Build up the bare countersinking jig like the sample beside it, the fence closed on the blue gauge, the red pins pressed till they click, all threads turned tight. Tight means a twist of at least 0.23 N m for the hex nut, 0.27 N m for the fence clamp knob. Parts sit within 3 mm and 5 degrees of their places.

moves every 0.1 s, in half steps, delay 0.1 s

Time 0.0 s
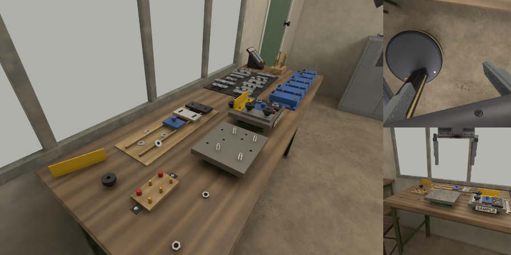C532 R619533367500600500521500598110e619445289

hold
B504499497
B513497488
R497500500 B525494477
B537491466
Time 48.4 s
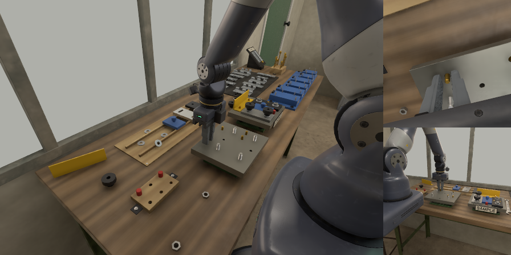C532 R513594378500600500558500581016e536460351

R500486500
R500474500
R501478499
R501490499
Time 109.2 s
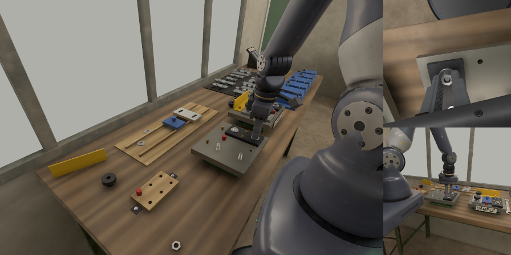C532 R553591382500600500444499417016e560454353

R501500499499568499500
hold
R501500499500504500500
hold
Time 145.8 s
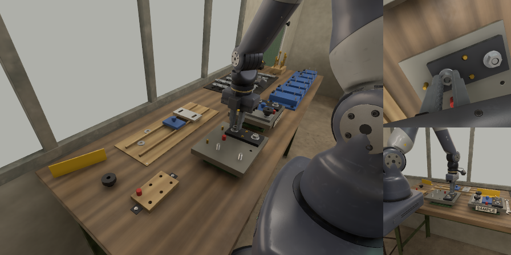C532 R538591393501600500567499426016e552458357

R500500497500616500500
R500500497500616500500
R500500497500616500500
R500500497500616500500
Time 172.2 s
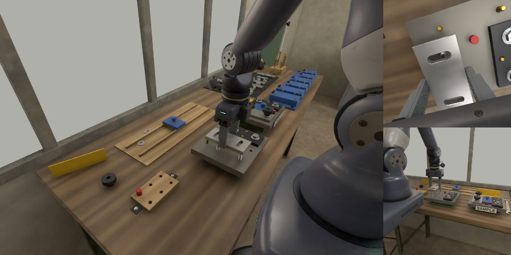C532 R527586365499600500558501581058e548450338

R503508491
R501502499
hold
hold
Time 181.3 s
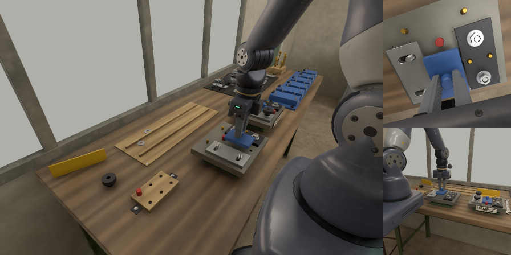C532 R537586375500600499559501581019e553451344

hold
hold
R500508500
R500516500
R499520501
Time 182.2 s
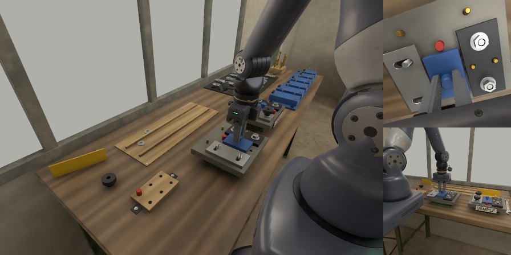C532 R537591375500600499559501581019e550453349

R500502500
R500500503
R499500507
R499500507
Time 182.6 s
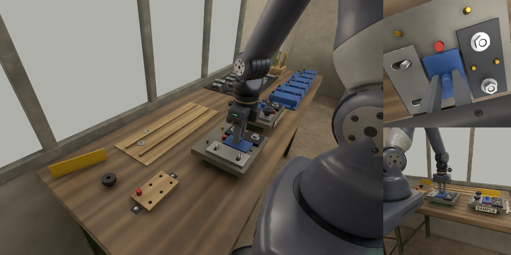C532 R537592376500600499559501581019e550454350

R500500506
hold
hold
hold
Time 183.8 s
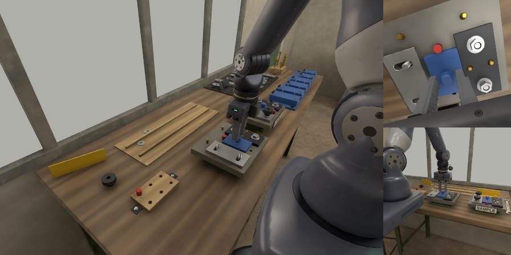C532 R536587377500600500559501581029e551453348

R463464446500500500471
R450498430
R449530426
R452550429
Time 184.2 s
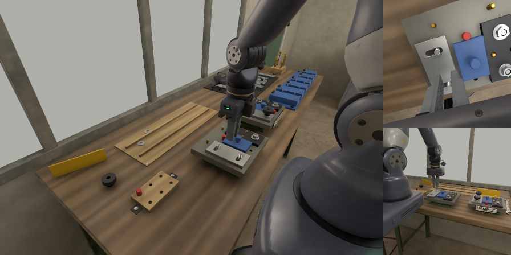C532 R528583364500600500559500581010e551448336

R462554444
R478552465
R493538487
R503518503
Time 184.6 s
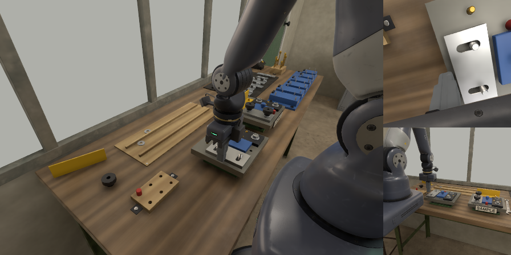C532 R521594354500600500559500581000e538453340

R509504511
R510500512501498501500
R509500511
R509500511500500500500
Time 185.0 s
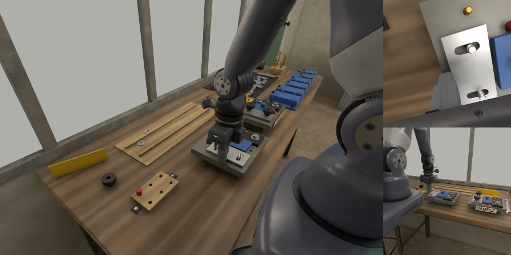C532 R523595356499600500558500581000e537455342

R507500510
R504500504
hold
hold
R500498497
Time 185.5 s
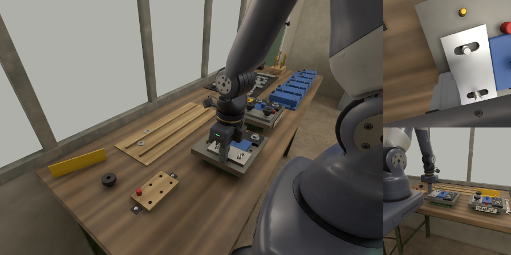C532 R523595357499600500559501581000e538455343

R497494494
R497476494
R491458495
R460458484
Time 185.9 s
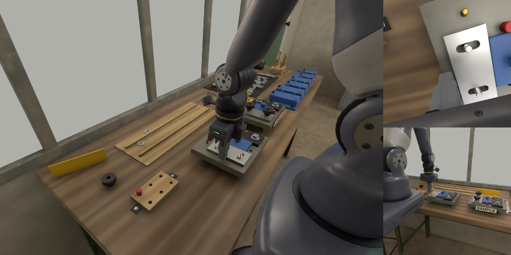C532 R523592356500600500559500581000e539453341

R426470471500500500529
R409484463
R406494460
R403500460
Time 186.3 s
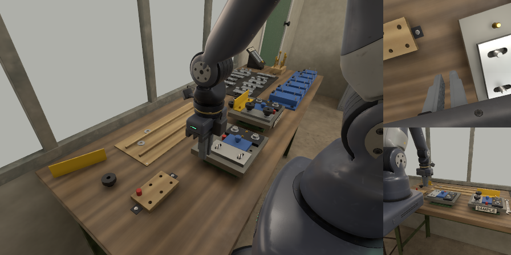C532 R507586350500600500559500581016e538451332

R401504461
R403510460
R407514461
R407520461
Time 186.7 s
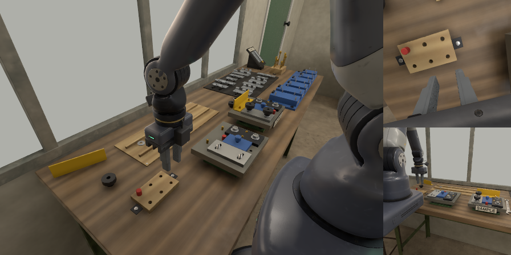C532 R486587341500600500559500581029e526455327

R411528465
R436534475
R460536484
R484526493
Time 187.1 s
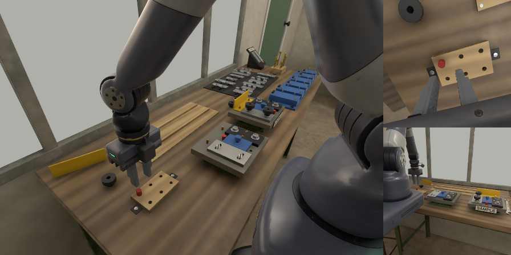C532 R469594334500600500559500581029e513463324

R499514499
R501504501
hold
hold
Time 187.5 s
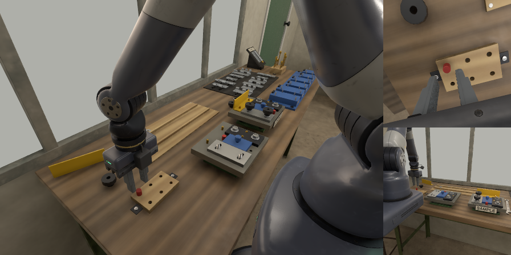C532 R468597334500600500559500581029e510466324

hold
hold
hold
R504498501
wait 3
R503510500
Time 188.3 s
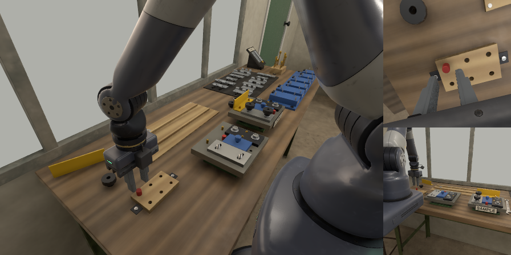C532 R468597334500600500559500581029e510466324

R503522500
R503526500
R500524500
R500522500
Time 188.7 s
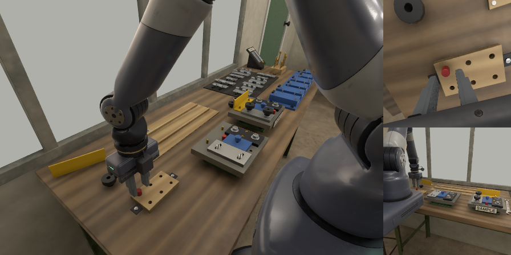C532 R468601334500600500559500581029e508468325

R503520500
R503512500
R501508501
hold
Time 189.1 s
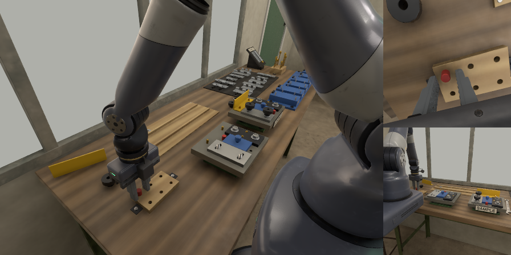C532 R468605334500600500559500581029e505471325

hold
R503498500499500501471
hold
hold
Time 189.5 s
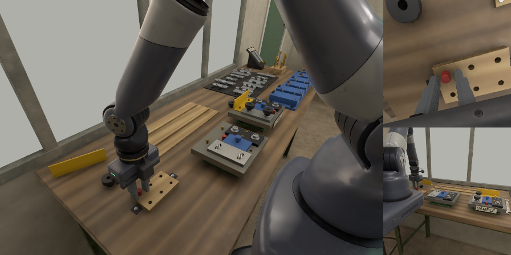C532 R468606334499600499559501581021e505471326

hold
hold
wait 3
R500474500
R506448503
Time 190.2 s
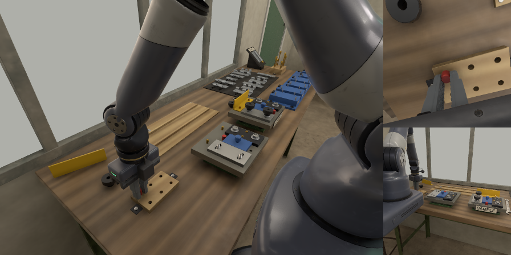C532 R468606334499600499559501581012e505471326

R536438515
R569442529
R590450539
R599462541
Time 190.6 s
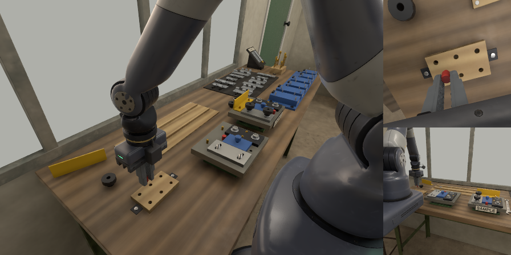C532 R475594337499600499559501581012e515462326

R603472543500500497500
R604476544
R602480544
R602484544
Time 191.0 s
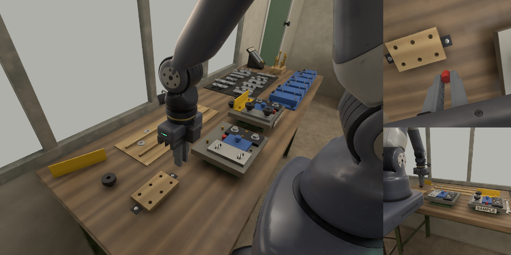C532 R497587347500600499559501581012e531453330

R603486546
R604488544
R604492544
R604496544
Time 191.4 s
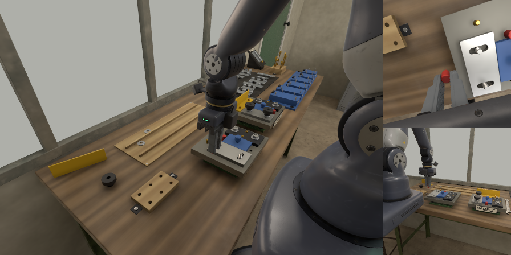C532 R519584356499600499559501581012e545449333

R603502546501500499500
R599510544
R579520533
R553528523
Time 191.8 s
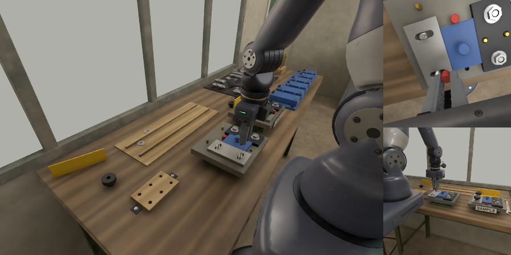C532 R541584365499600499559502581012e555448338

R527524512
R509514505
hold
hold
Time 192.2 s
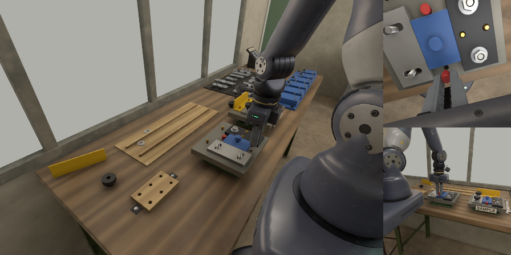C532 R548589369500600499559501581012e557450345

R500500500
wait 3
R500500500
hold
R499500499
hold
hold
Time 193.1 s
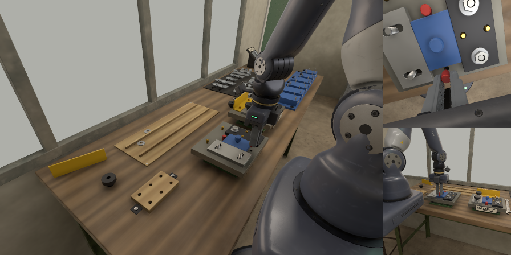C532 R547589369500600499559501581012e557450345

hold
R503506500
R503512500
R500514500
R500516500
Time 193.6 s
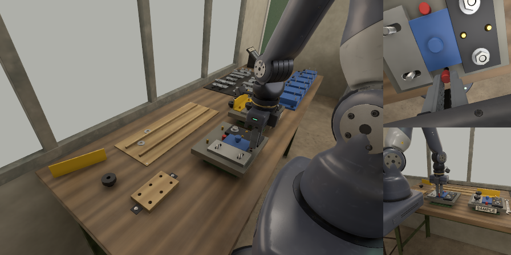C532 R548591369500600499559501581012e556451347

R501514499
R500510500
R501508499
R500510500
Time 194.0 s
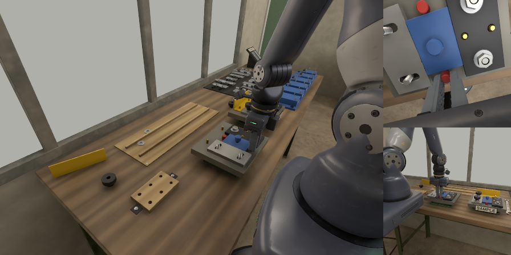C532 R548594369500600499559501581012e555453350

R500512500
R500512500
hold
R500510500
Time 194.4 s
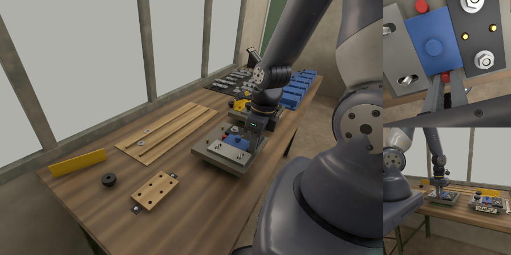C532 R548595369500600499559501581012e554454352

hold
hold
R500506500
R500502500500500500510
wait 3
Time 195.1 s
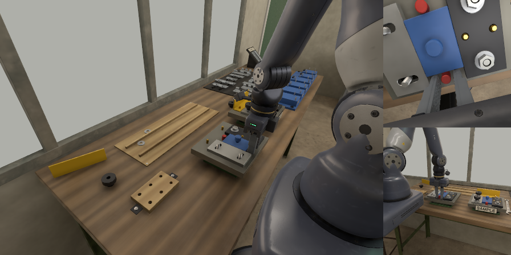C532 R548595369500600499559501581022e554454352

R501496499
R501482499
R500472500
R497476503
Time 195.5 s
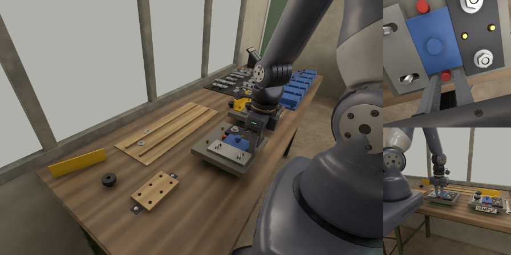C532 R548592369500600500559501581022e555453350

R494488506
hold
hold
hold
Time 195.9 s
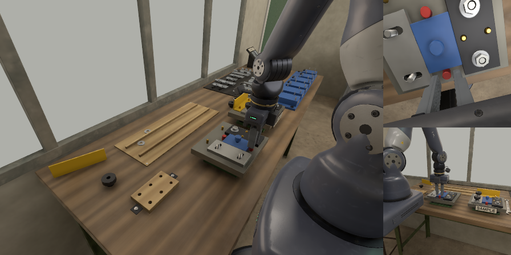C532 R547590369500600499559501581022e556451347

R500500500500500500478
hold
hold
hold
hold
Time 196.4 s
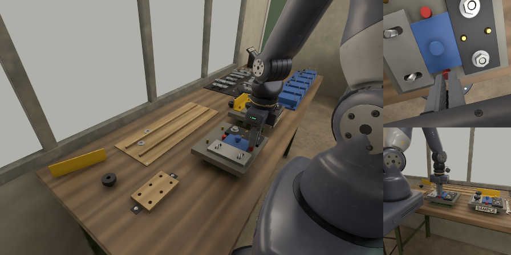C532 R547590369500600499559501581003e556451347

hold
R500504500
R500512500
R500518500
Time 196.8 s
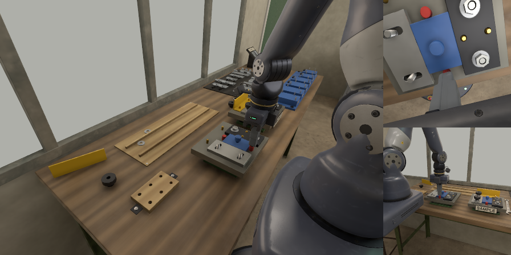C532 R547591369500600499559501581000e556451347

R501520499
R500522500
R500524500
R500528500
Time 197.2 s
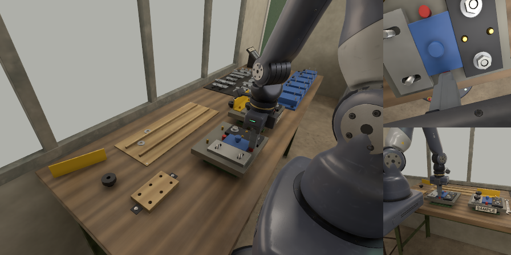C532 R547592369500600500559500581000e555453349

hold
hold
R500502500
R493478499500502500500
R460452495500516500500
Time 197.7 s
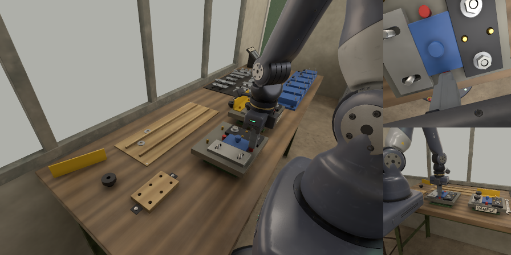C532 R547592369500600500559501581000e555453349

R423442493500532500524
R397456493500542500500
R384472492499548501500
R380486490499550501500
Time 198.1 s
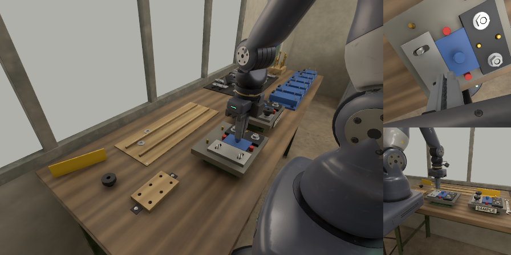C532 R532582368500600500574500567008e552448337

R380492490499550501500
R378494492499550501500
R380498490499550501500
R380500490499550501500
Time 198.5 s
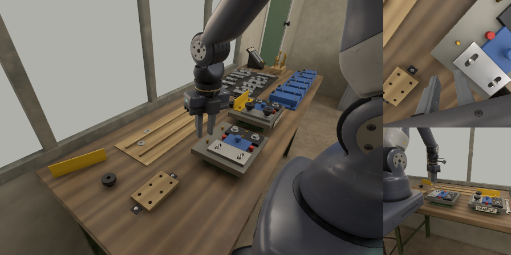C532 R506580366500600500593500536024e541451336

R380502490500550500500
R380504490501550501500
R378506492500552503500
R381508492499552501500
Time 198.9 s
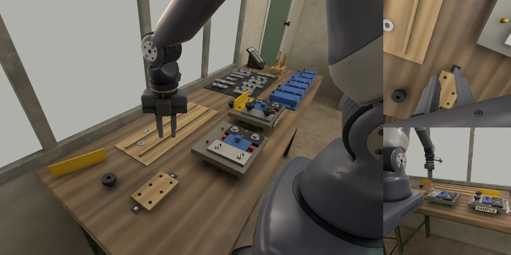C532 R480580364501600500600499499024e526457336

R384510492499550501500
R381512492500550503500
R381512492501550501500
R382514493500548500500
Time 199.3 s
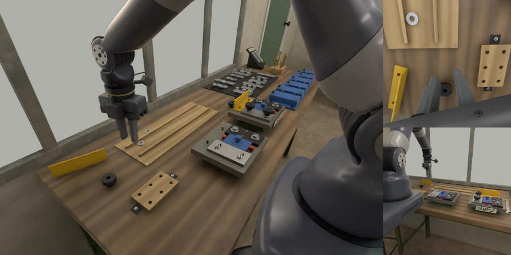C532 R454582362500600500592499462024e511468336

R384518492499548501500
R385524490500550503500
R389528491501548501500
R416532495501536501500
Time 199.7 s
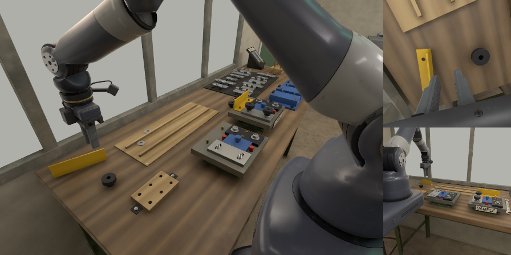C532 R428586359501600499572499431024e496486336

R448530497500522503500
R475520501500512503500
R493512502
R501504501
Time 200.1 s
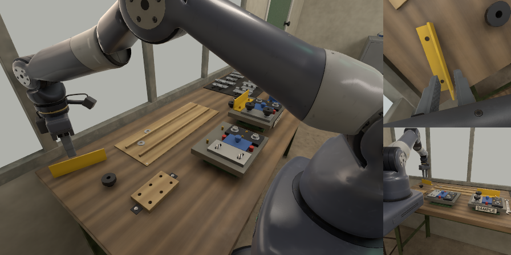C532 R414593358501600500557499418024e488501335

hold
hold
hold
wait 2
R504496501
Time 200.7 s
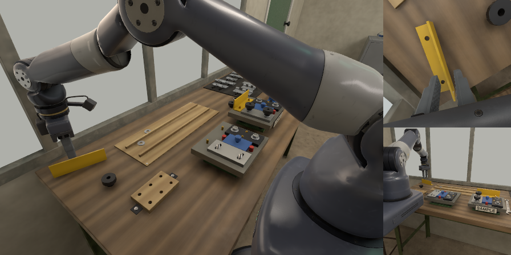C532 R414594358500600500557500418024e488502335

hold
hold
hold
R503510503
R502522507
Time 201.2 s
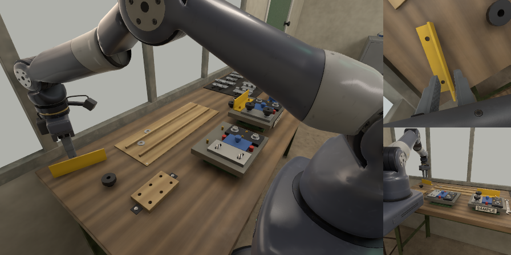C532 R414593359500600500557500418024e488501335

R502532507
R503534503
R503530500
R503522500
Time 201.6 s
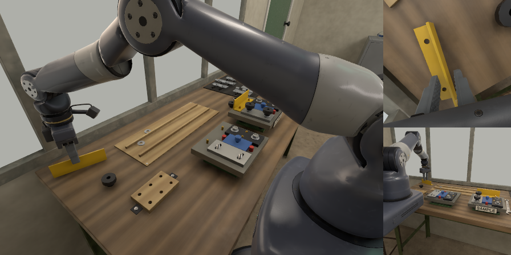C532 R414601359500600500557500418024e487505336

R500512500
R503506500
R503502500
hold
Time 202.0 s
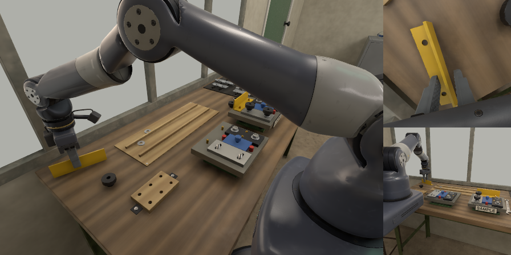C532 R414604359500600500557500418024e486508337

R503498500500500500476
R503498500
hold
hold
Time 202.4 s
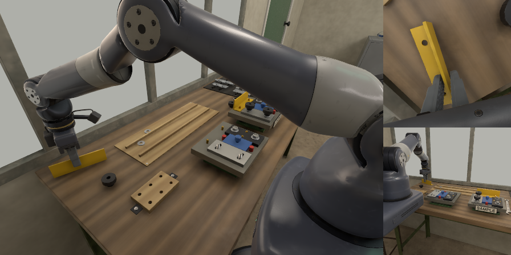C532 R414604359500600500557500418009e486508336

hold
hold
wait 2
R516480504500488500500
R533462509500472500500
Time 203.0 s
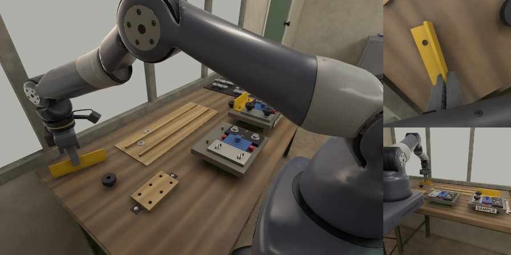C532 R415603359500600500558500419003e486508337

R561450520499444501500
R588450529500416500500
R604454533500402500500
R610462533500398500500
